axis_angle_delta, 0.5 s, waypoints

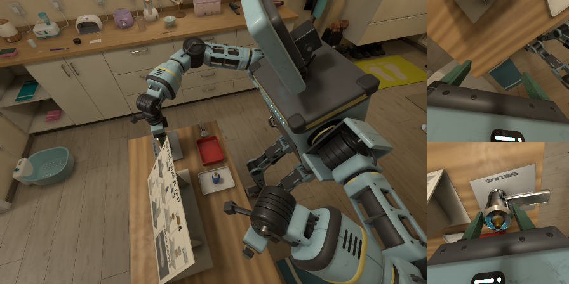R 607 -157 119, 0 0 -100, 2 -100 0, 64. L 383 371 239, 0 0 -100, -78 -63 0, 110. Base. Camera 515 457 825, -15 -59 -80, -96 28 -3

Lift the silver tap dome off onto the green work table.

right position: 0.0 0.0 0.8; rotation: -0.71 0.50 0.50 0.5; gripper: 4.4
left position: 0.0 0.0 0.0
